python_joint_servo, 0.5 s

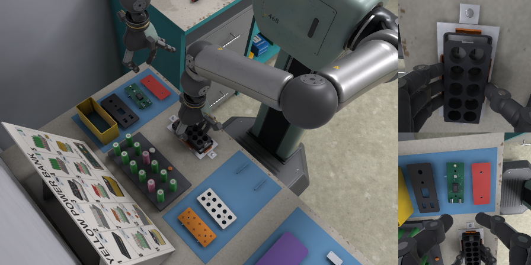R joints 137 48 -130 125 -70 22 -20, 437 -262 158, 0 1 -100, -100 0 0, 28, tips 0 -24 145, 23 99 132, 0 22 147, -23 99 132. L joints 104 2 -110 102 -69 10 9, 430 -51 34, -1 1 -100, 100 -1 -1, 46, tips 0 32 144, 23 -31 146, 0 -32 146, -23 -31 146. Torso joints 707. Base. Camera 853 336 968, -40 -34 -85, -72 69 6
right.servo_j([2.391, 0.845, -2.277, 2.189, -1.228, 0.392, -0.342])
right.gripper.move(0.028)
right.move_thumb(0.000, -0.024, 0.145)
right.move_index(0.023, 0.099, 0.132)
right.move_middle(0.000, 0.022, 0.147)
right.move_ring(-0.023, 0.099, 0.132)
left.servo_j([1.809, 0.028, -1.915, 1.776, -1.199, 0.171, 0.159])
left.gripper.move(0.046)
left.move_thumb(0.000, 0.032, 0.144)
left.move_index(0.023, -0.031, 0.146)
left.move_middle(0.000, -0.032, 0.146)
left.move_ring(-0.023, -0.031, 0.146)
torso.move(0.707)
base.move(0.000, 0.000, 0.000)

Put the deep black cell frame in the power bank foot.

right.move_thumb(0.000, -0.024, 0.146)
right.move_index(0.023, 0.102, 0.129)
right.move_middle(0.000, 0.022, 0.146)
right.move_ring(-0.023, 0.102, 0.129)
left.servo_j([1.816, 0.031, -1.909, 1.779, -1.204, 0.177, 0.160])
left.gripper.move(0.051)
left.move_thumb(0.000, 0.036, 0.145)
left.move_index(0.023, -0.035, 0.146)
left.move_middle(0.000, -0.035, 0.146)
left.move_ring(-0.023, -0.035, 0.146)
